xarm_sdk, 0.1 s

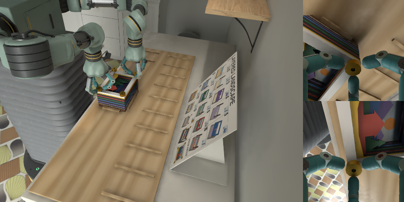R 376 -96 919, 0 0 -100, 79 -61 0, 30, tips 0 -23 132, 20 11 132, -20 12 132. L 484 57 919, 0 0 -100, 44 90 0, 31, tips 0 24 133, 20 -12 133, -21 -12 132. Base. Camera 770 -735 1499, -19 73 -66, 96 28 3
right.set_servo_cartesian([375.9, -96.1, 918.7, -180.0, 0.1, 52.2])
right.set_gripper_position(180)
right.move_thumb(0.0, -23.1, 132.0)
right.move_index(19.9, 11.5, 132.4)
right.move_middle(-20.1, 11.7, 132.3)
left.set_servo_cartesian([483.5, 57.1, 918.7, -180.0, 0.0, 154.1])
left.set_gripper_position(185)
left.move_thumb(0.0, 23.5, 132.5)
left.move_index(19.9, -12.2, 132.9)
left.move_middle(-20.6, -11.7, 132.3)
base.move(0.0, 0.0, 0.0)

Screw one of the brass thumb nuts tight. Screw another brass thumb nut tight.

right.set_servo_cartesian([376.3, -95.8, 919.5, -179.9, 0.1, 94.2])
right.set_gripper_position(182)
right.move_thumb(0.0, -23.2, 132.1)
right.move_index(19.8, 10.9, 132.2)
right.move_middle(-19.6, 11.8, 132.2)
left.set_servo_cartesian([483.3, 56.6, 918.4, -180.0, -0.1, 196.1])
left.set_gripper_position(186)
left.move_thumb(0.0, 23.6, 132.6)
left.move_index(19.3, -12.4, 132.7)
left.move_middle(-20.0, -11.4, 133.1)
